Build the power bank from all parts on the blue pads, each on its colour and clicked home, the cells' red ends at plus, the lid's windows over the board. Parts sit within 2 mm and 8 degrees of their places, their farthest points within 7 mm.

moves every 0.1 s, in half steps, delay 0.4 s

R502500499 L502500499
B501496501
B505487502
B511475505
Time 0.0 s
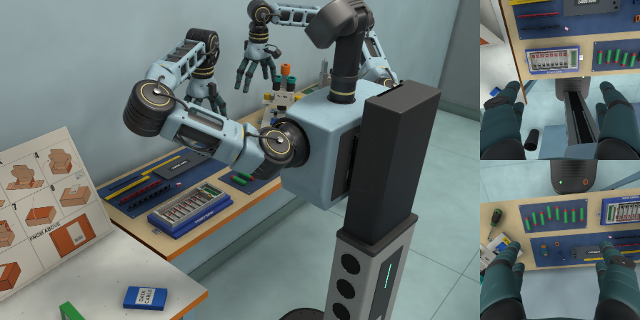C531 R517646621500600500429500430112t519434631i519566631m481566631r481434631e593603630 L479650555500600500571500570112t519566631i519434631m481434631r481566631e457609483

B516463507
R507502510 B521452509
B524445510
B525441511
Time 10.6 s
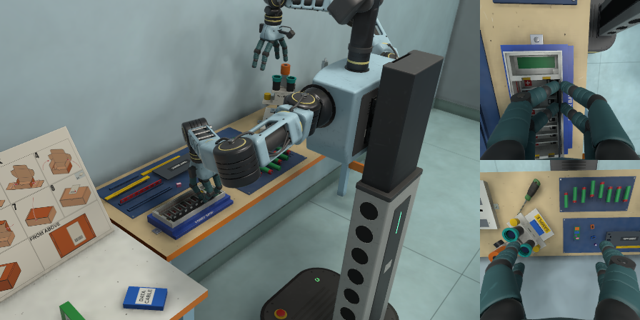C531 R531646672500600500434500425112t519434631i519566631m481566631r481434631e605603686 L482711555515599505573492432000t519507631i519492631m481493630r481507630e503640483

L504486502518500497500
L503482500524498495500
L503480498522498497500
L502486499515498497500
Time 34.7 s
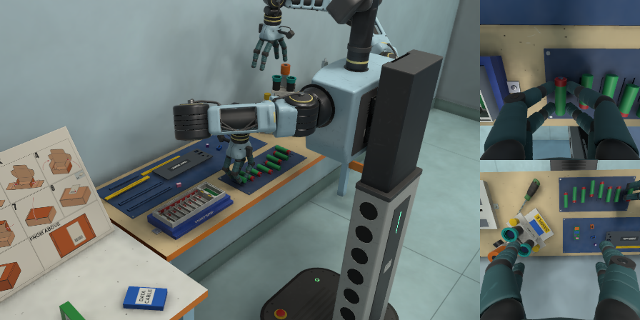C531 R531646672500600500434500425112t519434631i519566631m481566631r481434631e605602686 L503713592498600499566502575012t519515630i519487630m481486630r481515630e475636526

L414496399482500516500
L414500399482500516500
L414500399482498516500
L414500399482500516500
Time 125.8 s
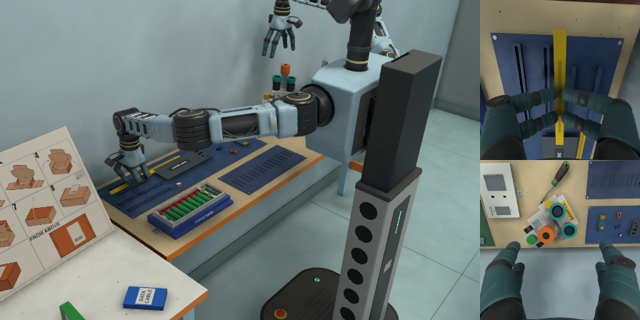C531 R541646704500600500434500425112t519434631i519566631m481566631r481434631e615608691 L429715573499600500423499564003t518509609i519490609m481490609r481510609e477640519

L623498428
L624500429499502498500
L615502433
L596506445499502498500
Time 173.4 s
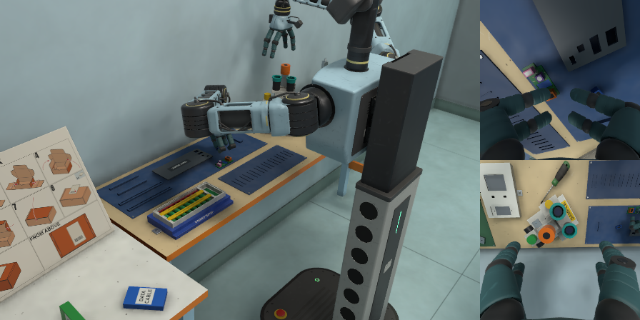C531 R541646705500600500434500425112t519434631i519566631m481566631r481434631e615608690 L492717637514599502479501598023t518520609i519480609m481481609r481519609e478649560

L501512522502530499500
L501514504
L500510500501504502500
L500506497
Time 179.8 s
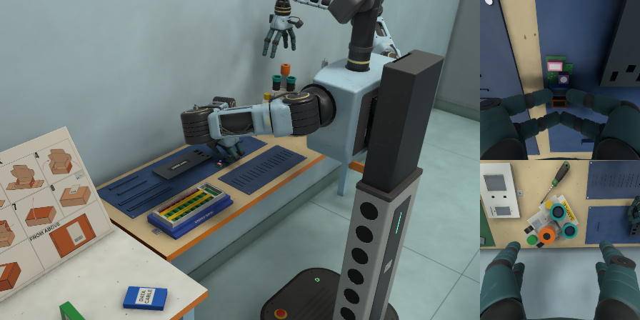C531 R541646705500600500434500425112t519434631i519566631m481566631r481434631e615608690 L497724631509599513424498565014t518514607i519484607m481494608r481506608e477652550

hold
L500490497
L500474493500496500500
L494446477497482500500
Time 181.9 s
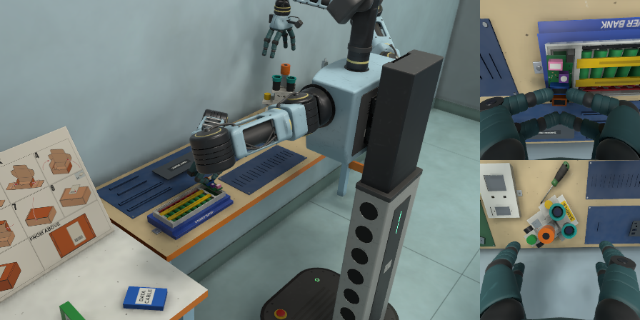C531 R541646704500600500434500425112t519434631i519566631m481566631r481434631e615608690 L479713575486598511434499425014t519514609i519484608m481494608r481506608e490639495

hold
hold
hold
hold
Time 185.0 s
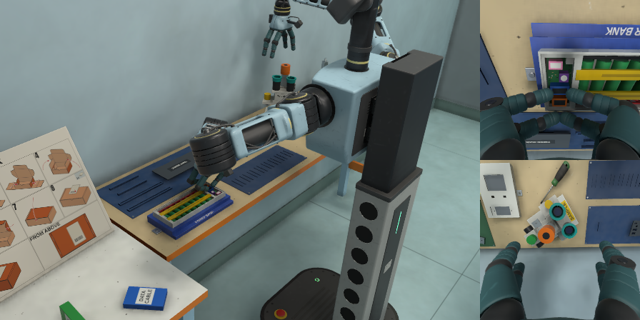C531 R541646704500600500434500425112t519434631i519566631m481566631r481434631e615608690 L479718575486598510435499424015t519515608i519484608m481493609r481507609e489640496

L533494474478500472500i500501501m500496501
L533504474478500472500
L530510476480500475500r500501500
L520512483486500483500
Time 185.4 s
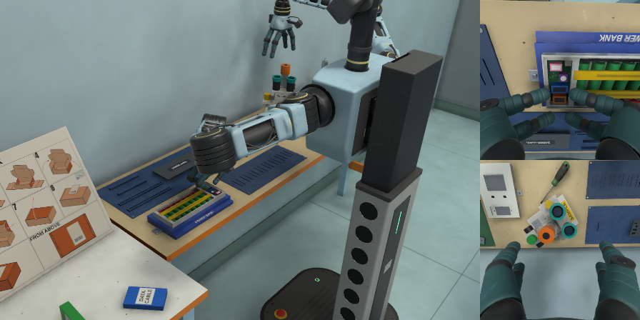C531 R541646704500600500434500425112t519434631i519566631m481566631r481434631e615608690 L481715573492600505435499424020t519518609i519482609m481484608r481516609e489640496

L513512491
L505508497
hold
hold
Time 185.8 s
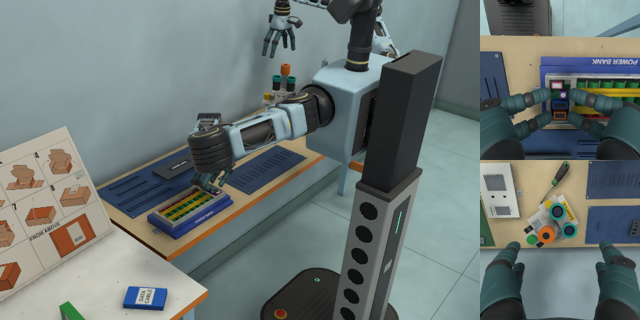C531 R541646704500600500434500425112t519434631i519566631m481566631r481434631e615608690 L487716569508599493435500424020t519518609i519482609m481482609r481518609e487641499

hold
L502500499t500495500i500505500m500505500r500495500
hold
Lt500495500i500505500m500505500r500495500
L502500499t500495500i500505500m500505500r500495500
L502508499t500495500i500505500m500505500r500495500
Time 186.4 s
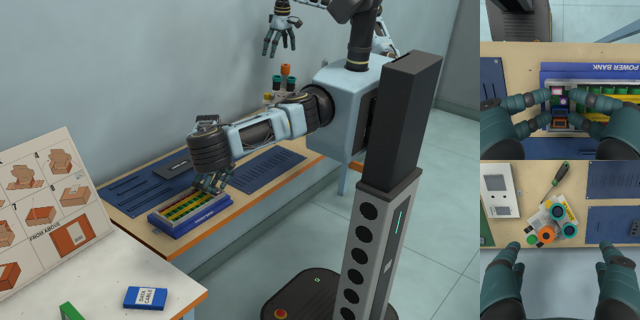C531 R541646704500600500434500425112t519434631i519566631m481566631r481434631e615608690 L487717568509599492435500424019t519518609i519482609m481482609r481518609e487641499

L502516499t500495500i500505500m500505500r500495500
L502524499t500495500i500505500m500505500r500495500
L502528499t500496500i500505500m500505500r500495500
L502528499500500497500i500504500
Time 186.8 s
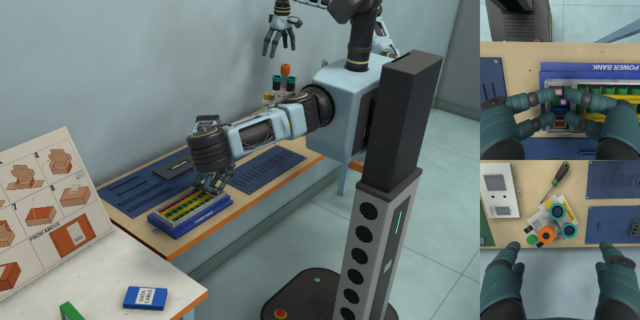C531 R541646704500600500434500425112t519434631i519566631m481566631r481434631e615608690 L487718568509599492435500424005t519510609i519489609m481489609r481511609e487641499

L500518497t500499499i500502498m500500501r500500501
L499492496t500498498i500504497m500502501r500498501
L499468496t500496497i500507495m500505499r500495499
L500462497t500494496i500509493m500507497r500493497
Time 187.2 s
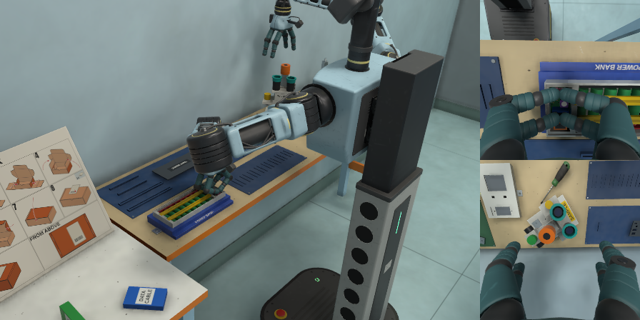C531 R542646704500600500434500425112t519434631i519566631m481566631r481434631e615608690 L487719569507599493435500424000t519506609i519493609m481494606r481506606e487642500

L503470498
Lm500507495r500493495
Li500509494r500493495
hold
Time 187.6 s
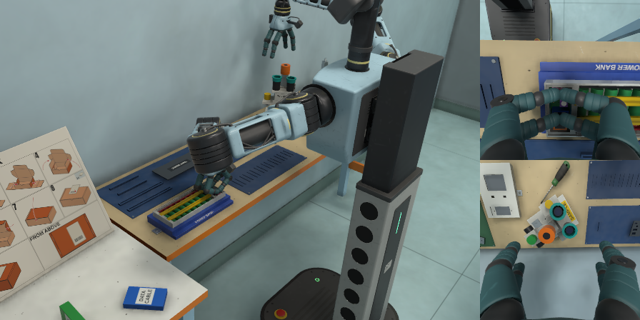C531 R541646704500600500434500425112t519434631i519566631m481566631r481434631e615608690 L486716568509599493435501424000t519505608i519494609m481494607r481506607e487641499

hold
Lt500497498i500505497m500503498r500497498
Lt500500501i500501499m500500501r500500501
L502494499500502500500t500509510i500492509m500491510r500509510
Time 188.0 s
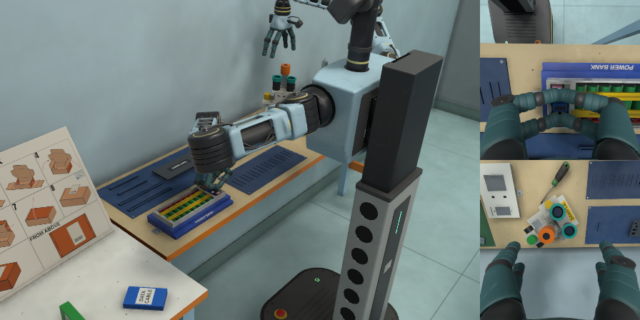C531 R541646704500600500434500425112t519434631i519566631m481566631r481434631e615608690 L487715568509599493435500424000t519505608i519494609m481494607r481505607e487641498

L498488504500506500500t500531520i500470520m500470521r500530521
L486482525503524500500t500544519i500456520m500456520r500544520
L473482551506544501500t500540511m500464513e470500544
L455486578510570500500t500523503i500474504m500474504r500526504
L443490597510586500500
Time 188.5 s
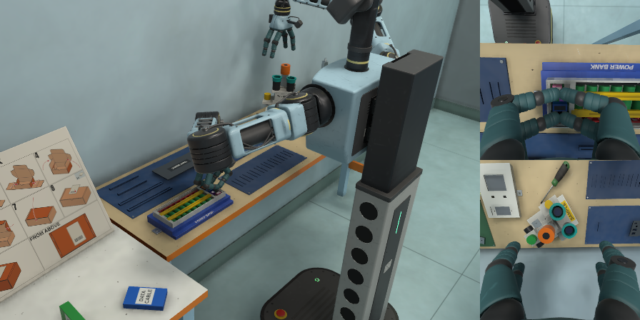C531 R541646704500600500434500425112t519434631i519566631m481566631r481434631e615608690 L487714568509599492434500425014t519516620i519486618m481485618r481515618e487641498

L439496607510596500500t500502500i500494500m500494500
L437498611511600502500t500499500i500498500r500502500
L435498612512602504500t500499500
L435498612512602504500
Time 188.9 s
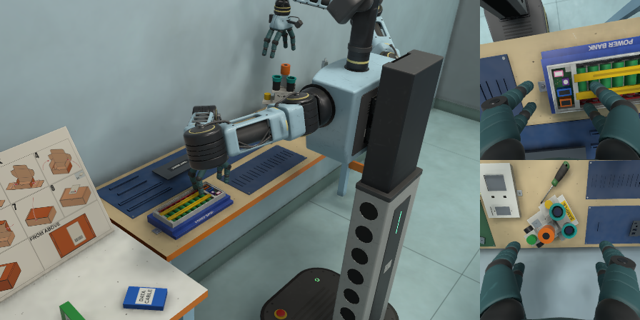C531 R541646704500600500434500425112t519434631i519566631m481566631r481434631e615608690 L481712577508599494416503445090t519554631i519449631m481449631r481551631e482641508

L435500612511602505500e482502606
L437502608509600506500
L445510595507588507500
L457516577506570505500
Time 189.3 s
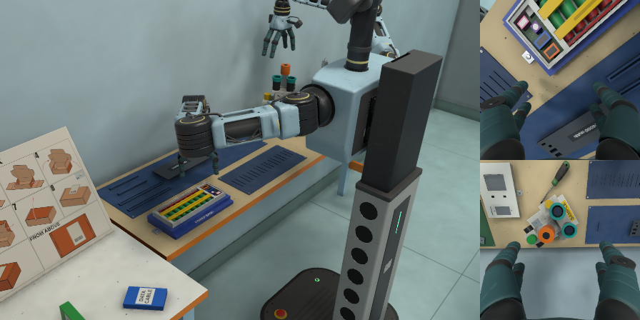C531 R541646704500600500434500425112t519434631i519566631m481566631r481434631e615608690 L470712596505600496400505501093t519554631i519445631m481446631r481554631e476644525

L473518548505544504500
L486516525505524504500
hold
hold
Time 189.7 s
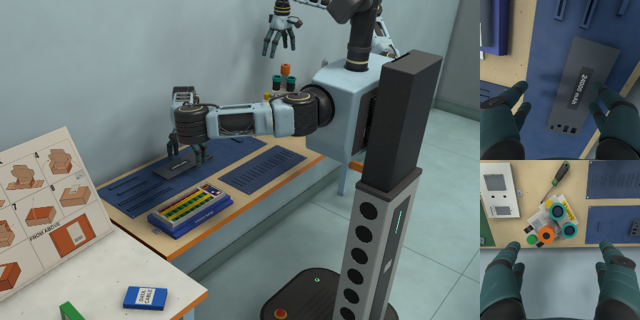C531 R541646704500600500434500425112t519434631i519566631m481566631r481434631e615608690 L459713615501600498418502557093t519554631i519445631m481446631r481554631e474644542

hold
hold
L500516500498500501500
L501532502498502501500
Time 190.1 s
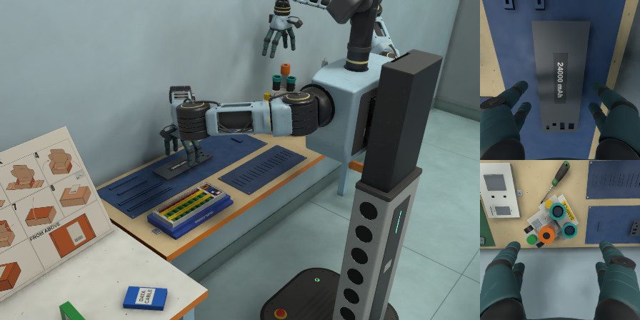C531 R541646704500600500434500425112t519434631i519566631m481566631r481434631e615608690 L457715619500600500425500566093t519554631i519445631m481446631r481554631e475645545

L501538502
L503532500
L502518499
hold
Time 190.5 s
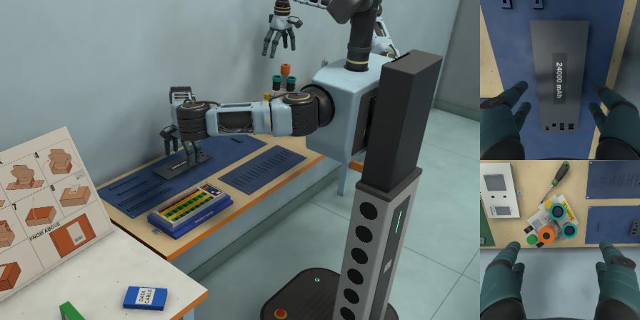C531 R541646704500600500434500425112t519434631i519566631m481566631r481434631e615608690 L457716619500600500425500566093t519554631i519445631m481446631r481554631e475646546

hold
hold
Lt500496500i500505500m500505500r500494500
hold
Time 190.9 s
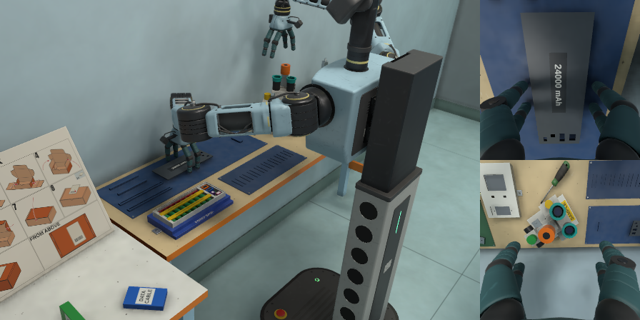C531 R541646704500600500434500425112t519434631i519566631m481566631r481434631e615608690 L457721619500600500425500566093t519554631i519445631m481446631r481554631e475648547

L502500499t500496500m500505500
Lt500496500i500505500m500505500r500495500
Lt500495500i500505500m500504500
Lt500499500i500503500r500496500
Lt500496501i500507501m500508501r500491501
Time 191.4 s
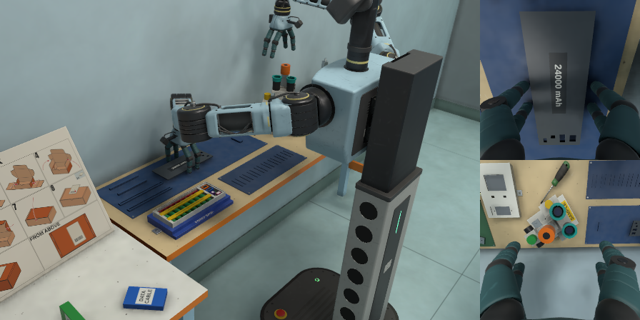C531 R541646704500600500434500425112t519434631i519566631m481566631r481434631e615608690 L457721619499600500425500566086t519551631i519449631m481449631r481550631e475648547

Lt500493500i500513500m500514500r500486500
L500496497t500492500i500514500m500515500r500485500
L500486497r500485500
L501470494
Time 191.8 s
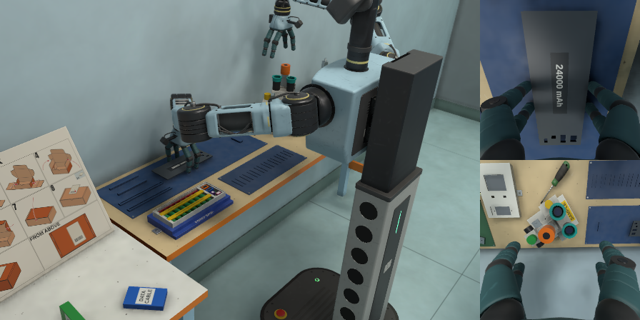C531 R541646704500600500434500425112t519434631i519566631m481566631r481434631e615608690 L457722619499600500425500566078t519547632i519453631m481453631r481547631e475648547

L504442478t500494500i500511500m500512500r500487500
L507422451t500495500i500510500m500511500
L511430416r500488500
L514452385i500509500m500510500r500489500
L516478364t500496500
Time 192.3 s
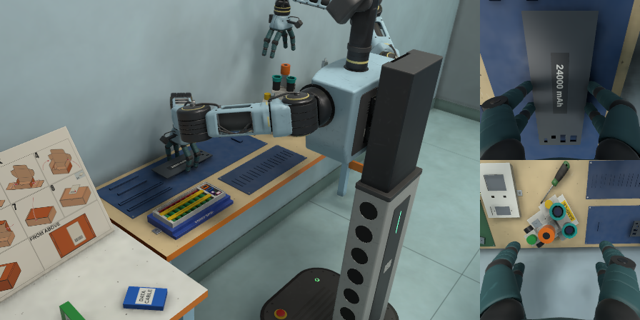C531 R541646704500600500434500425112t519434631i519566631m481566631r481434631e615608690 L457719619499600500425500566076t519546631i519454631m481454631r481546631e475646545

L518492355499498498500i500508500m500509500r500490500
L518498355
L519500354
L519500354i500507500m500508500
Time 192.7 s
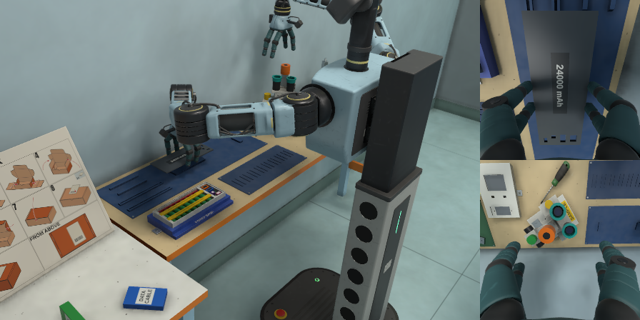C531 R541646704500600500434500425112t519434631i519566631m481566631r481434631e615608690 L459708602499600500425499566077t519546631i519454631m481454631r481546631e475642527

L519502357r500491500
L516504374t500497501
L513508398i500507501
L510512434i500506501m500507501r500492501
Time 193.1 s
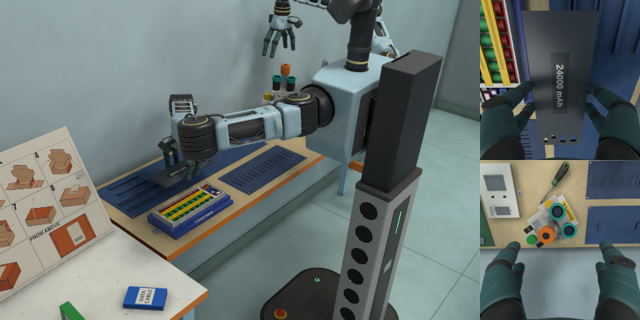C531 R541646704500600500434500425112t519434631i519566631m481566631r481434631e615608690 L461708581499600501425499566077t519546631i519453631m481454631r481547631e483640505

L506514467t500494500i500510500m500511500r500487500
L504514488t500493500i500512500m500513500r500485500
L502512496t500493500i500513500m500514500
hold
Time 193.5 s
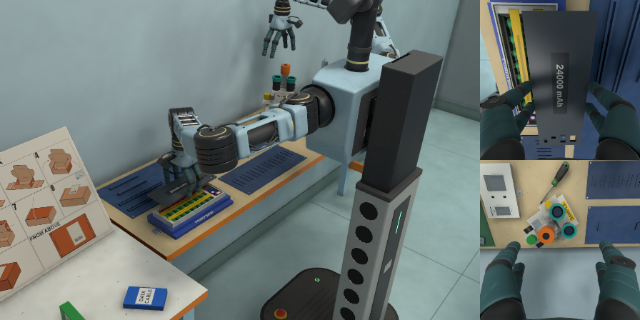C531 R541646704500600500434500425112t519434631i519566631m481566631r481434631e615608690 L464709560499600500425499566077t519547632i519453631m481454631r481547631e494637491

hold
Lr500485500
hold
hold
